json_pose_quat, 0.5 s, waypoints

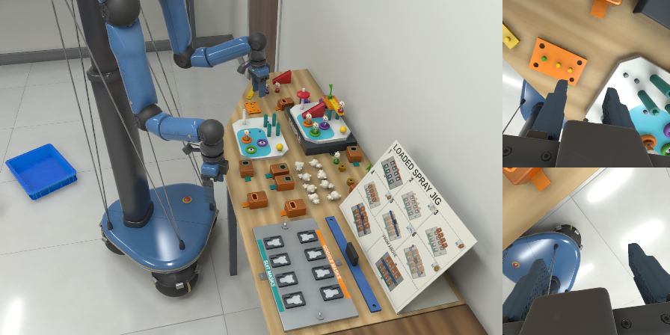R 387 -403 903, 0 0 -100, -5 -100 0, 94. L 431 207 914, 5 3 -100, 62 -78 1, 43. Base. Camera 681 -1436 1894, -13 75 -64, 98 18 1
{"right": {"position": [0.387, -0.403, 0.903], "rotation": [0.000, 1.000, -0.027, 0.001], "gripper": 0.094}, "left": {"position": [0.431, 0.207, 0.914], "rotation": [0.005, -0.944, -0.329, -0.026], "gripper": 0.043}, "base": [0.000, 0.000, 0.000]}

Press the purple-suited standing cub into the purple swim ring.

{"right": {"position": [0.388, -0.402, 0.903], "rotation": [0.001, 1.000, -0.027, 0.001]}, "left": {"position": [0.440, 0.387, 0.871], "rotation": [-0.001, -0.895, -0.446, 0.002]}}
